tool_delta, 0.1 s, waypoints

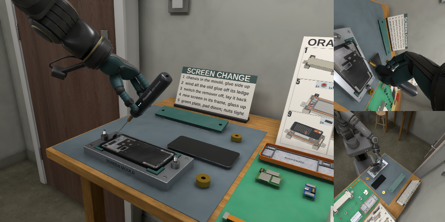R -52 158 468, 47 82 -32, 56 0 83, 21, tips 13 22 104, 20 55 105, 6 55 105. Base. Camera 286, 1 34 94, 100 -2 0

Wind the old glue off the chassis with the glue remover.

R500503499500500500486t502517495i499494499m499491496 B501499500
